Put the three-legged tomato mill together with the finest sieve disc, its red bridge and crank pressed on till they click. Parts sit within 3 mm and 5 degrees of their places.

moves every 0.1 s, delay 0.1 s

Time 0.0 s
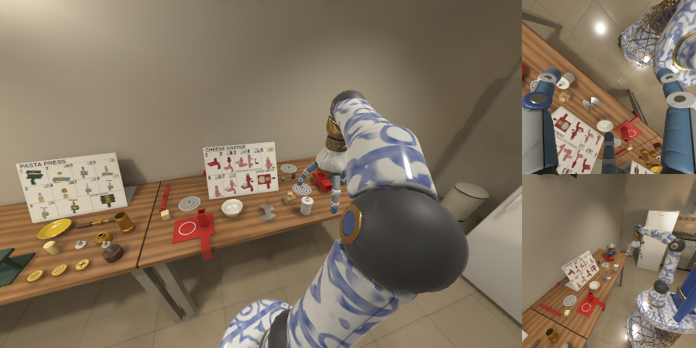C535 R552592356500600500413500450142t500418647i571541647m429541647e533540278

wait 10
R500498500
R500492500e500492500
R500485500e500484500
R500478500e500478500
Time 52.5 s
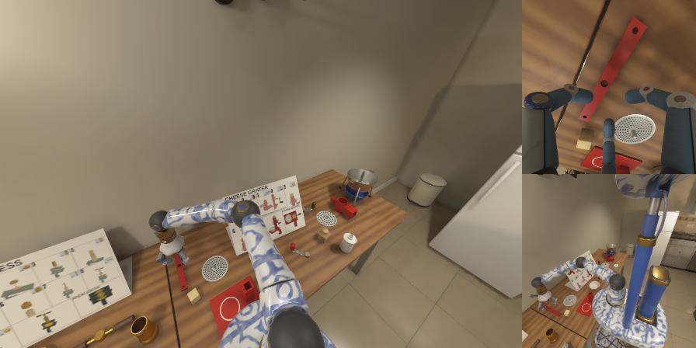C535 R408693359500600500587500549049t500468633i528516633m472517633e488615353

hold
hold
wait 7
R502500502 B500500502
R504500504500501500500 B500500505
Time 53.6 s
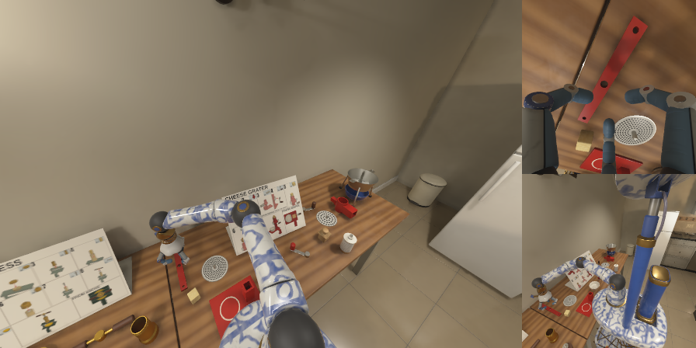C535 R408694359499600500587501549049t500468633i528516633m472517633e488615353

R506500507500502500500 B500500508
R507499509500502500500 B500500511
R509499511500503500500 B500500514
R512500513500504500500 B500500516
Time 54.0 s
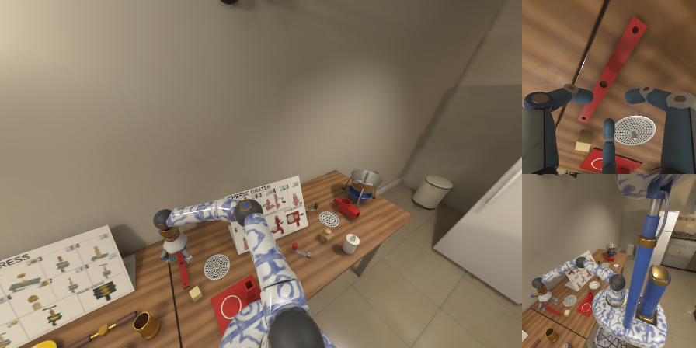C535 R411694362499600500588501547049t500468633i528516633m472517633e491615354

R514500514500504500500 B500500518
R515500516500504500500 B500500520
R516499517500504500500 B500500522
R517499517500504500500 B500500523
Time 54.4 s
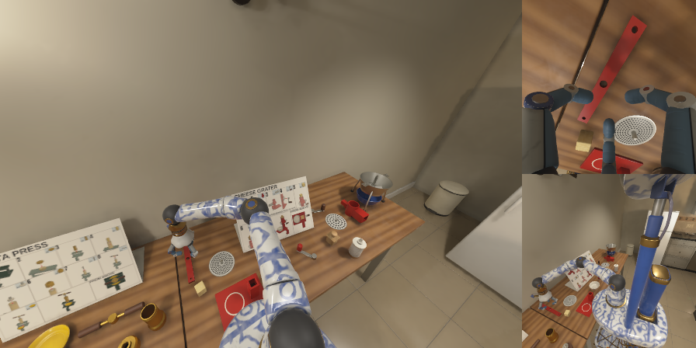C535 R417694368499600500591501542049t500468633i528516633m472517633e496614355

R517500517500504500500 B500500524
R518500517500505500500 B500500524
R518500516500505500500 B500500524
R518500515500504499500 B500500522
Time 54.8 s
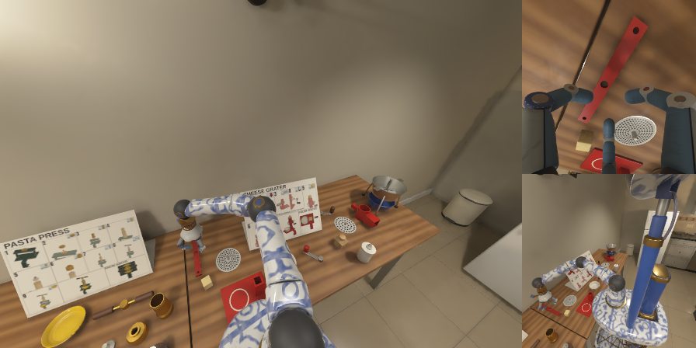C535 R424694375499600500593501536049t500468633i528516633m472517633e502614357

R517500514500504499500 B500500521
R516499513501504500500e514501502 B500500519
R514499511501504500500 B500500518
R512500509500503500500 B500500515
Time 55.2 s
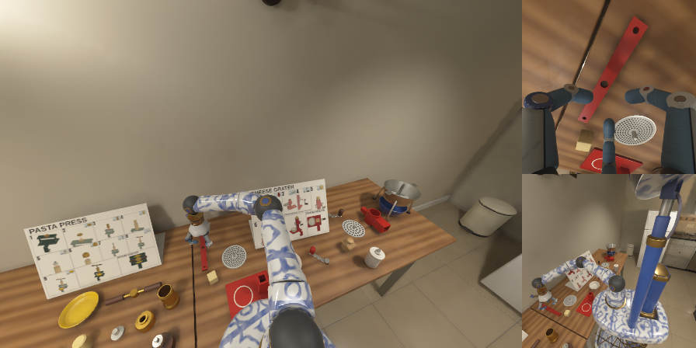C535 R431693381499600501595501530049t500468633i528516633m472517633e508613357

R510500508500502500500 B500500513
R508500506500502500500 B500500509
R505500504 B500500507
hold
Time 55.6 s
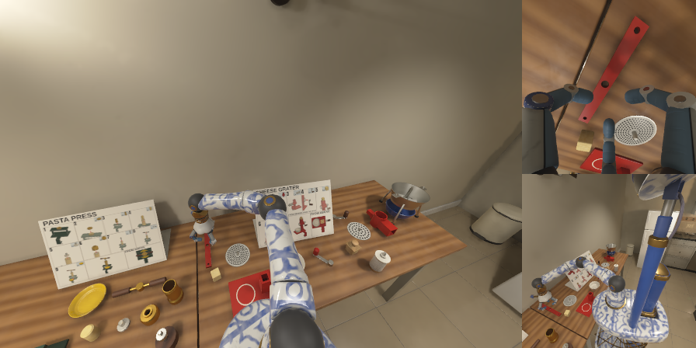C535 R435693384499600501596501527049t500468633i528516633m472517633e511613358

R501500501
hold
hold
hold
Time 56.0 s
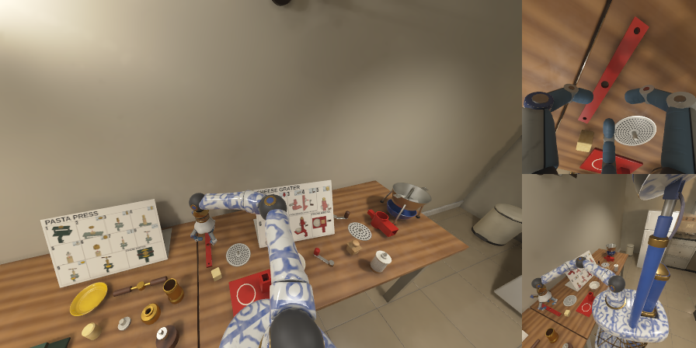C535 R436693384499600501596501527049t500468633i528516633m472517633e511613358

R499513500e494500500
R497527500e486498499
R497533500499499499500e484496497
R499529501e484499498
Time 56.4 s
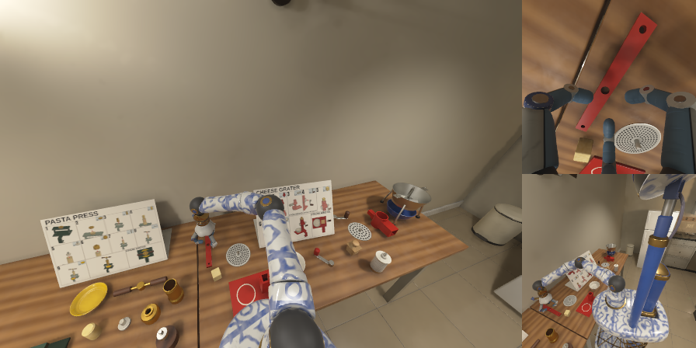C535 R435701384500600500596500527049t500468633i528516633m472517633e508613357

R500521500500500500500e490498498
R500514500e495500499
Re497501500
hold
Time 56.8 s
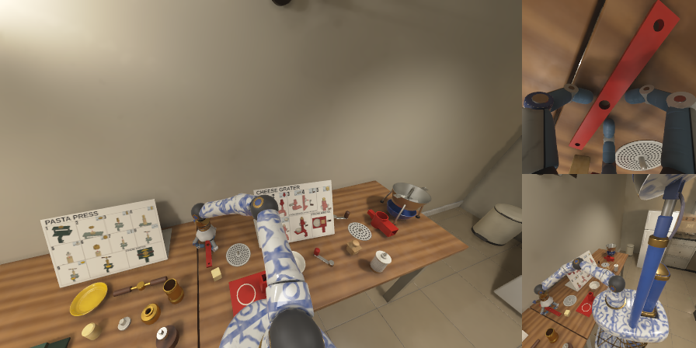C535 R435709384500600500596500528049t500468633i528516633m472516633e504613357

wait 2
Rt500505500i496497500m505497500
hold
Ri496497500
Rt500503500i495498500m504497500
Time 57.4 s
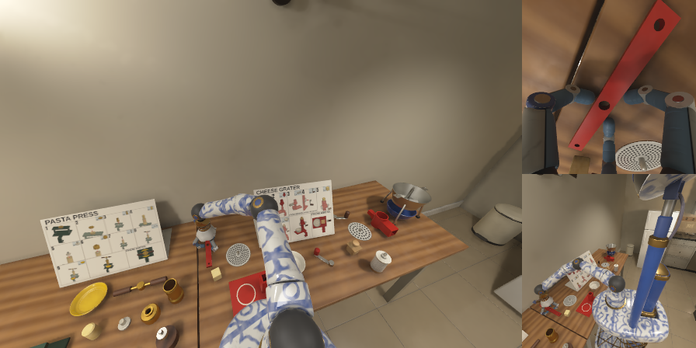C535 R435709384500600500596500528043t500471633i526515633m475515633e503613357

R500500500t500506500i495498500m504497500
Ri495498500m504497500
Rt500500499i500499500m505497500
Rt500499499
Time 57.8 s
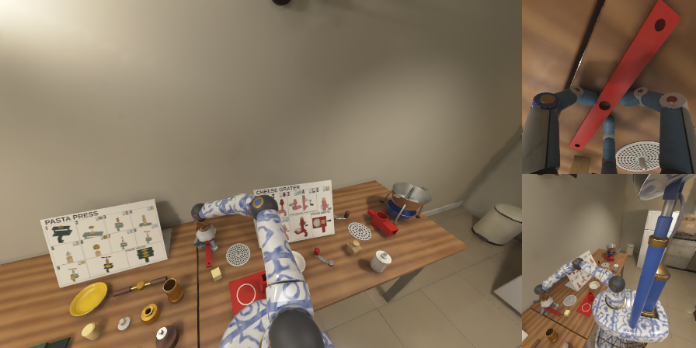C535 R435709384500600500596500528035t500474633i521513633m478513633e503613357

Rt500500499i499498499m501499499
Rt500505498i494496497m503498497
Rt500509496i490494494m507495495
Rt500510495i489493493m509494494
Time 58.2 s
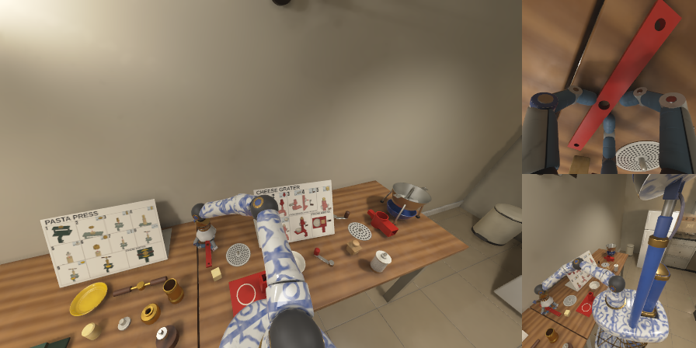C535 R435709384500600500596500528033t500473633i521512633m480512633e503613357

R500497500i492493495
R500492500t500510496m507493496
R500485500i496492497m504493497
R501481499m503492497
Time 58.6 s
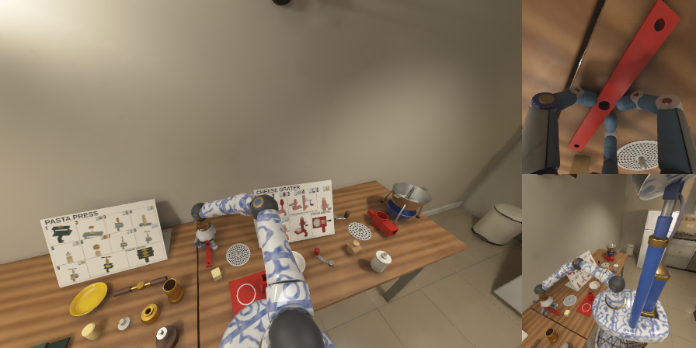C535 R435708384500600500596500528026t500474633i515512630m485512630e504612356

R502475500500499500500
R504469500
R509461499500497500500i494493495m506494495
R515453498500494500500
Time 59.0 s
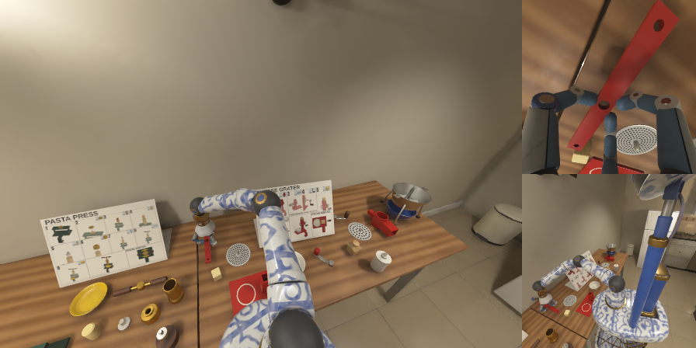C535 R436698384500600500596500528026t500474633i514512631m485512631e506606356

R526447497500489500500
R537444496500485500500
R549447496499481500500
R556453495499477499500
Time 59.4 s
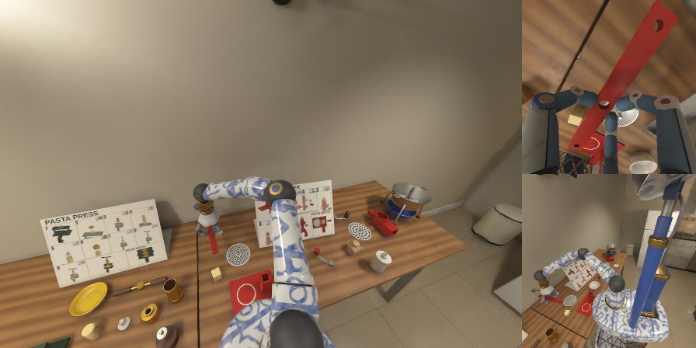C535 R446677383499600501591500542025t500474633i513512631m486512630e518592352

R562460495499475499500e557480480
R565467494499474499500e558486478
R568473494499472499500e558491474
R571477494499471499500e558495470
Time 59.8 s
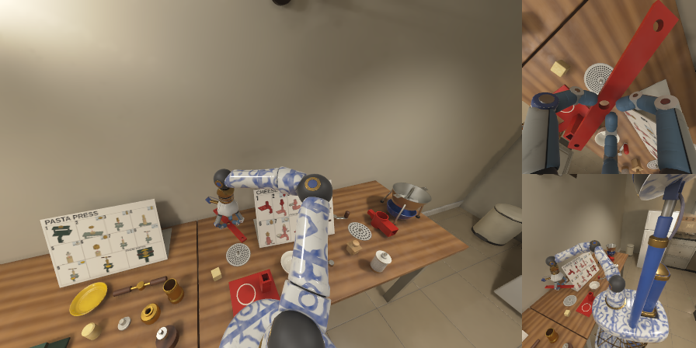C535 R470660381499600501572500570025t500474633i513512631m486512630e541583344

R571482494499471499500e555501468
R572486494499471499500e553505466
R572489494499471499500e550509464
R572492494499471500500e546513463
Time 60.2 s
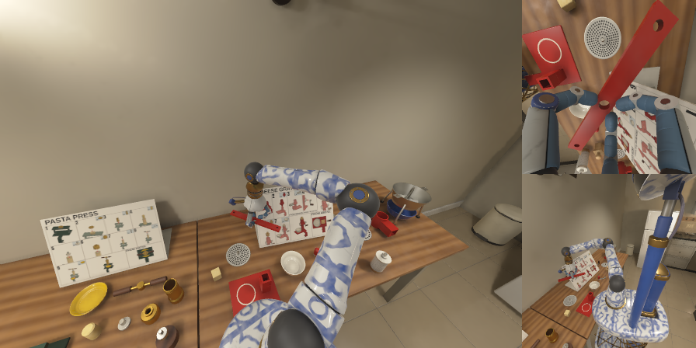C535 R499652378500600501537499593025t500474633i513512631m486512630e565582330

R563495495499475500500e538514467
R548498496499481499500e526511475
R529499498500488499500e514506485
R513500499500494499500e506504494
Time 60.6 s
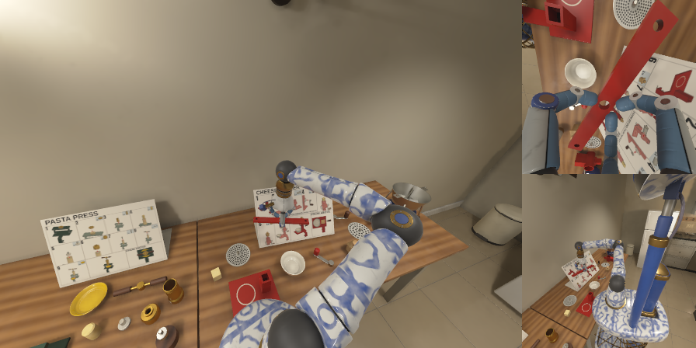C535 R524649375499600500503500600025t500474633i513512631m486512630e580587316

Re501501500
hold
hold
B498498500
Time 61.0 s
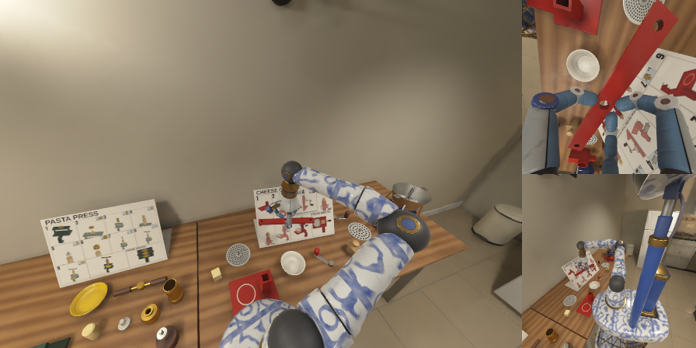C535 R528650375500600500498500600025t500474633i513512631m486512630e582588315

B493492501
B485484501
R502499500 B479478501
B476475502
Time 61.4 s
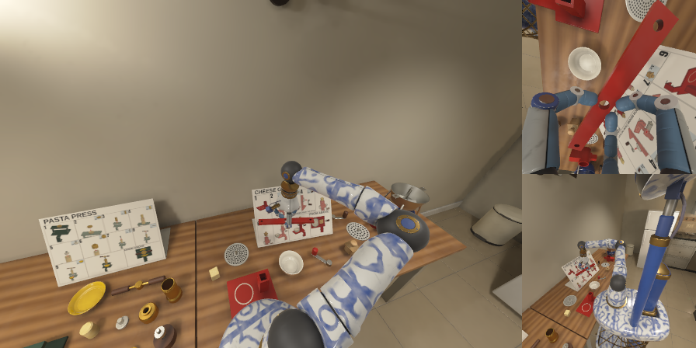C535 R528650375500600500498500600025t500474633i513512631m486512630e583588315

B477476502
B481481501
B488488501
B495495501
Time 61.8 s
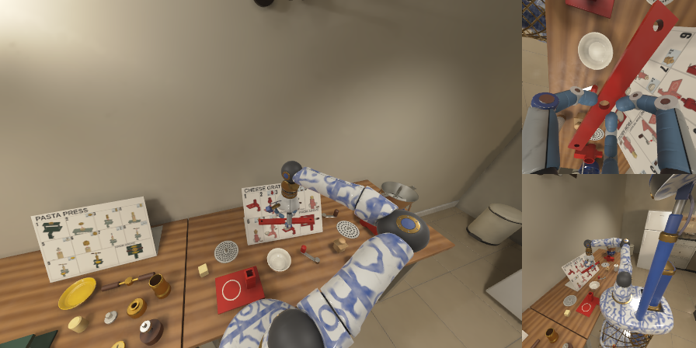C535 R528650375500600500498500600025t500474633i513512631m486512630e582588315

B498496500
B498494500
B496489500
B494485501
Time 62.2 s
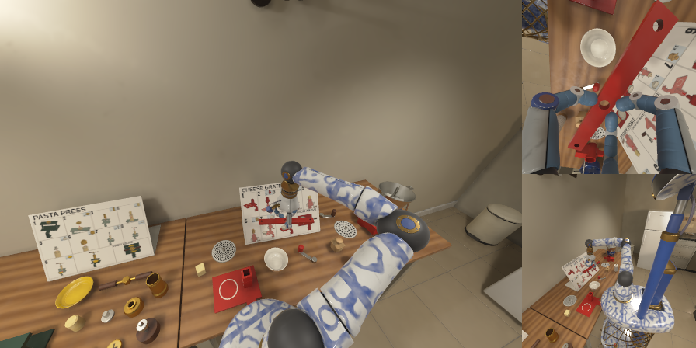C535 R528650375500600500498500600025t500474633i513512631m486512630e582588315

B492481501
B490477501
B489474501
B487470501
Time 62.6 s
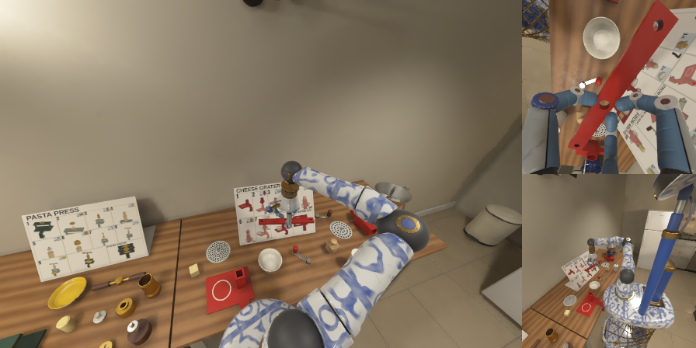C535 R528650375500600500498500600025t500474633i513512631m486512630e582588315

B486468501
B485465501
B484463502
B483460502
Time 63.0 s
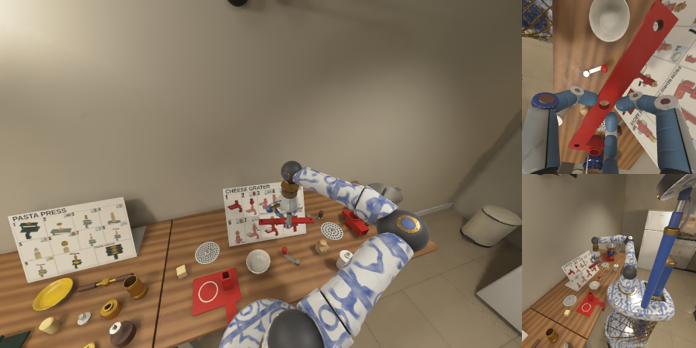C535 R528650375500600500498500600025t500474633i513512631m486512630e582588315

B483458502
B482457502
B481455502
B481455501
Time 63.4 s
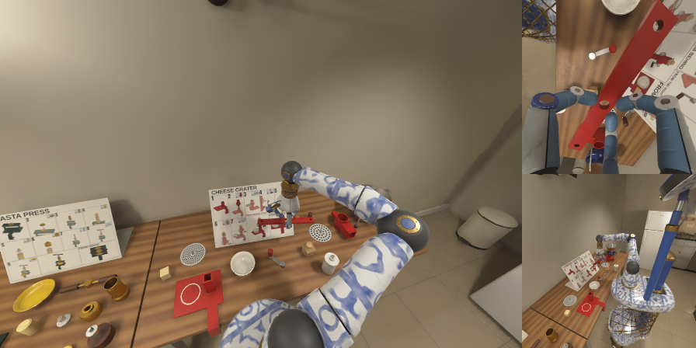C535 R528650375500600500498500600025t500474633i513512631m486512630e582588315

B481454502
B481455502
B481456502
B481456501
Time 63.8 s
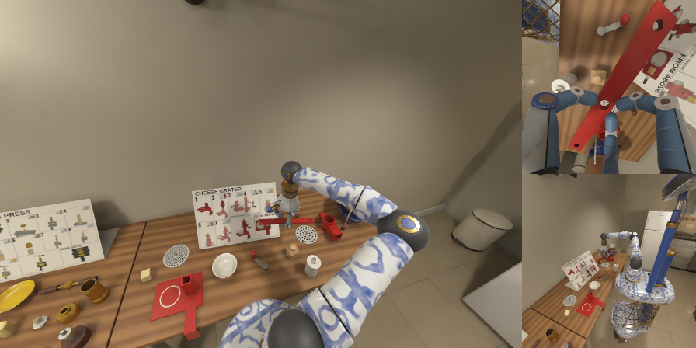C535 R528650375500600500498500600025t500474633i513512631m486512630e582588315

B482457502
B483459502
B483461502
B484463501
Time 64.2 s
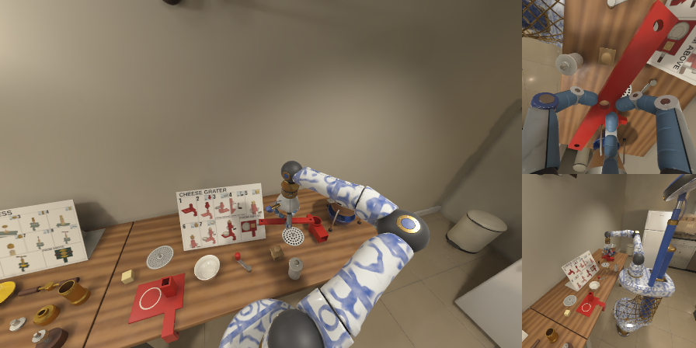C535 R528650375500600500498500600025t500474633i513512631m486512630e582588315

B486465501
B487468501
B488472502
B489475501
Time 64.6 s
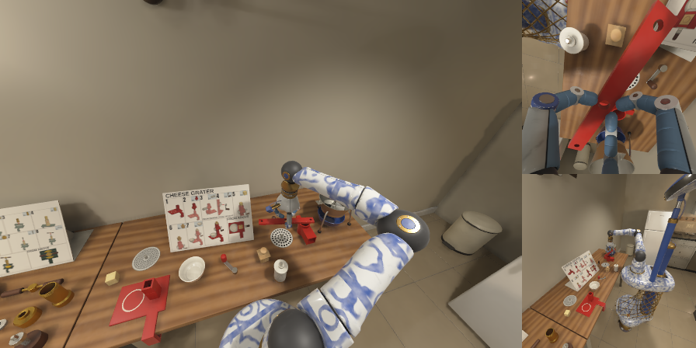C535 R528650375500600500498500600025t500474633i513512631m486512630e582588315

B491478501
B493482501
B494486501
B495490500
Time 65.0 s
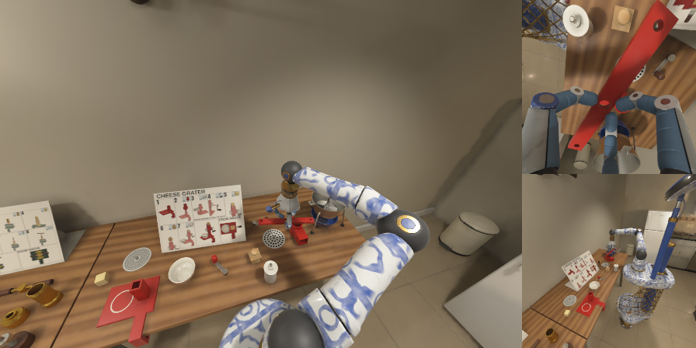C535 R528650375500600500498500600025t500474633i513512631m486512630e582588315

B497495500
B499496500
B500490501
B500479501
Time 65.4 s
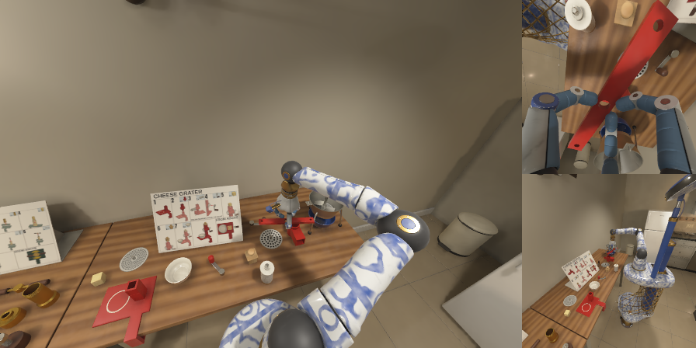C535 R528650375500600500498500600025t500474633i513512631m486512630e582588315

B500468502
B499463502
B499465502
B499473501
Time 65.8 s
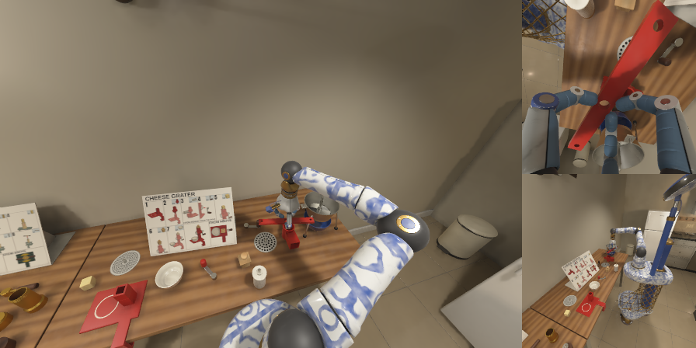C535 R528650375500600500498500600025t500474633i513512631m486512630e582588315

B500485501
hold
hold
hold
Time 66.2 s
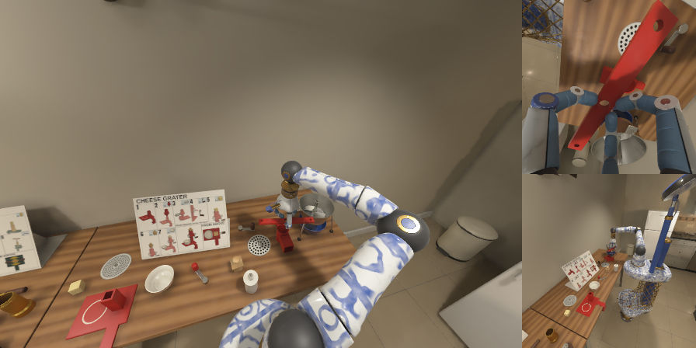C535 R528650375500600500498500600025t500474633i513512631m486512630e582588315

hold
hold
hold
R503499502
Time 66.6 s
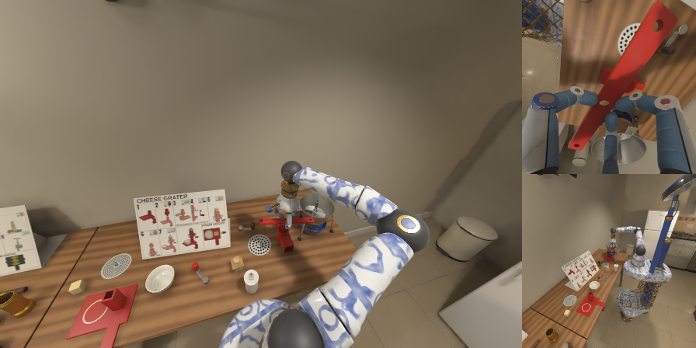C535 R528650375500600500498500600025t500474633i513512631m486512630e582588315

R506498505500499500500
R508497507
R509497509500499500500
R511497510500498500500
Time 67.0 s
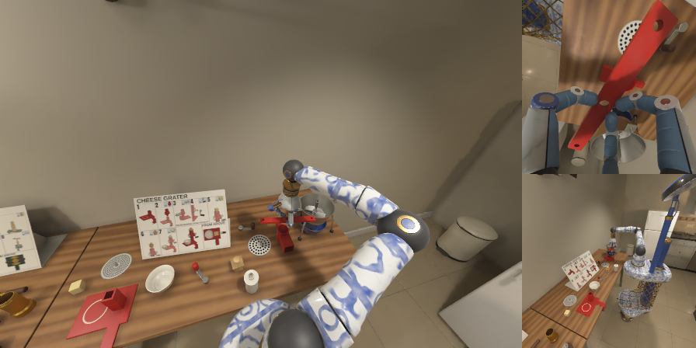C535 R530649376500600500497500600025t500474633i513512631m486512630e582588315

R513497512500498500500
R516497514500498500500
R518497515500497499500e501507504
R521496518500497499500e499503504
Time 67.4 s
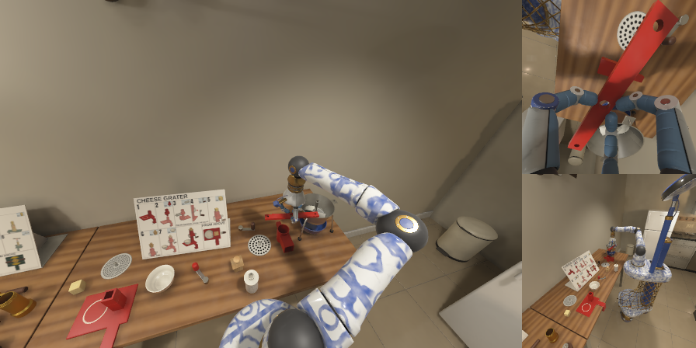C535 R535648381500600500494500600025t500474633i513512631m486512630e582589316

R524495522500496500500e494493503
R528495526501496500500
R533495529501495500500
R539496535501494499500
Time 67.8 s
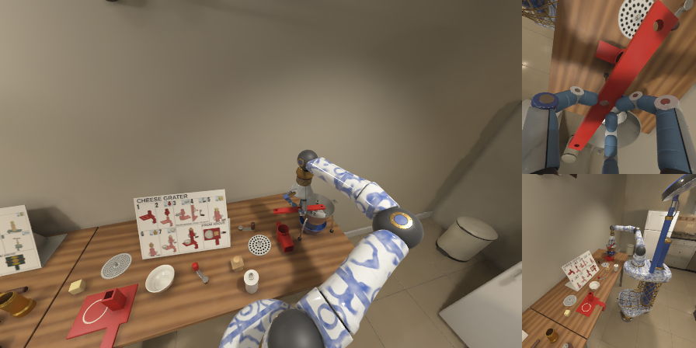C535 R545646390500600500489500599025t500474633i513512631m486512630e581589318

R544498539501494499500e487504520
R545502540501494499500e483506524
R542505537501494499500
R531512528501495499500
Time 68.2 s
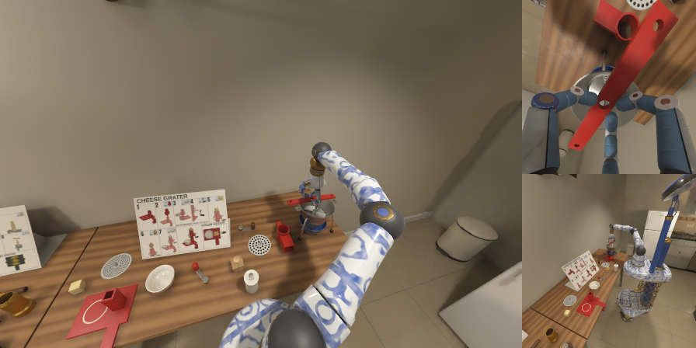C535 R563646405499600500480500598025t500474633i513512631m486512630e576592326

R519517518
R509512508501499499500
hold
hold
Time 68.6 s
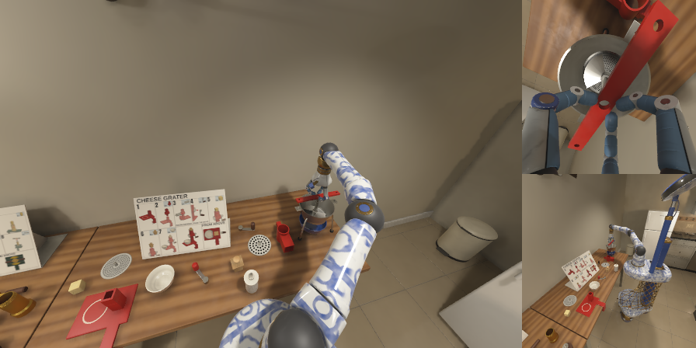C535 R573652413500600500476500597025t500474633i513512631m486512630e572597333

hold
hold
R500505500500500501500e501500499
R501512499499500502500e501501499
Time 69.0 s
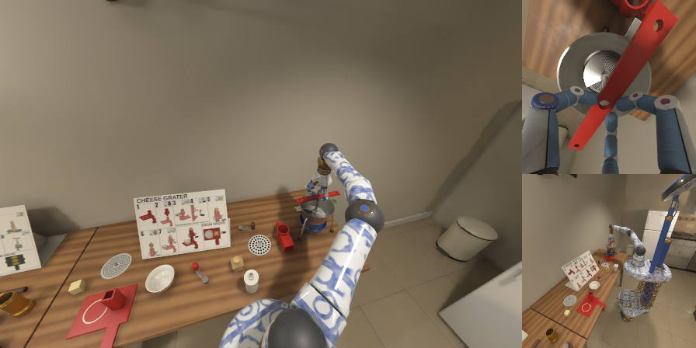C535 R573652413500600500476500597025t500474633i513512631m486512630e572597333

R501514499e501502500
R500512500e501503500
R500506500
hold
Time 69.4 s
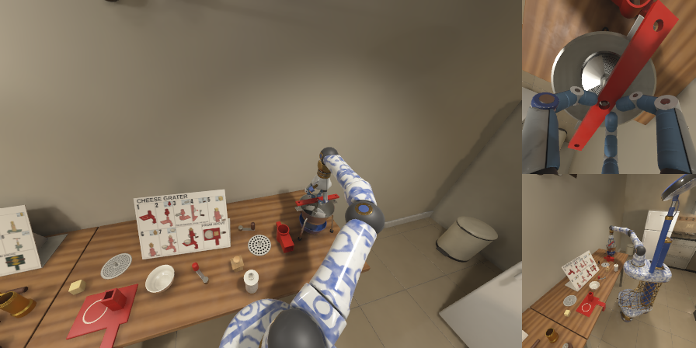C535 R573657413498600499476500597025t500474633i513512631m486512630e572598333

hold
hold
R500501500
R501502500500499501500
R501504500
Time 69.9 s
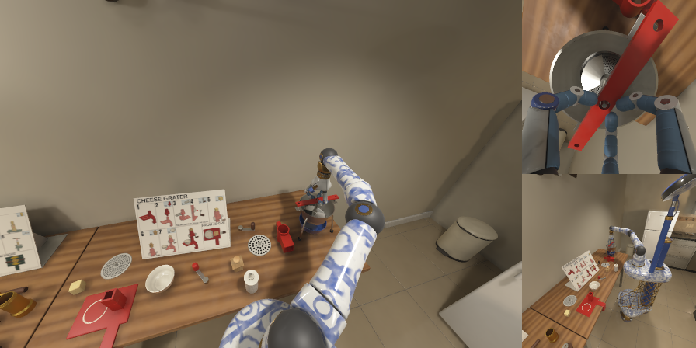C535 R573658413498600499476500597025t500474633i513512631m486512630e573599333

R500506499
R499507499
R500507499
R500507499
